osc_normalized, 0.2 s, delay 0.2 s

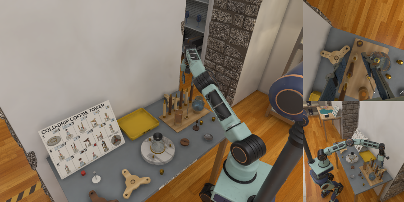R 530 -525 986, 5 -23 -97, -97 -24 1, 48. Base. Camera 62 721 1846, 42 -66 -62, -85 -53 -1

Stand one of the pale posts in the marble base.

[0.001, 0.004, -0.119, -0.001, -0.011, -0.003, 0.48, 0.000, 0.000, 0.000]
